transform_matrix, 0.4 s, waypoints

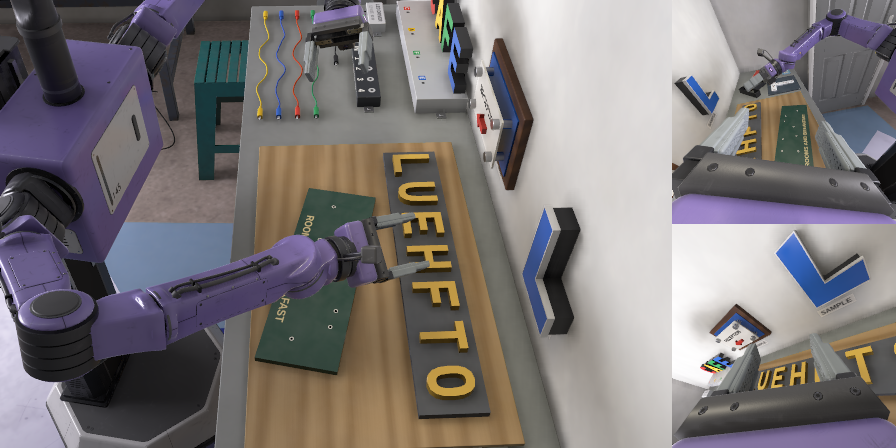R 671 -125 241, 79 57 -23, 40 -76 -52, 70. L 496 186 345, 8 -95 -31, -95 2 -31, 94. Camera 658 -856 1063, -10 67 -73, 99 16 1
right matrix: 0.472 0.396 0.788 0.671 -0.320 -0.756 0.571 -0.125 0.821 -0.522 -0.230 0.241; gripper: 0.070
left matrix: -0.296 -0.952 0.079 0.496 -0.321 0.021 -0.947 0.186 0.900 -0.305 -0.312 0.345; gripper: 0.094

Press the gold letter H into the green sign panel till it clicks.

right matrix: 0.594 0.233 0.770 0.671 0.021 -0.961 0.274 -0.013 0.804 -0.146 -0.576 0.149
left matrix: -0.296 -0.952 0.078 0.496 -0.320 0.022 -0.947 0.186 0.900 -0.305 -0.311 0.345
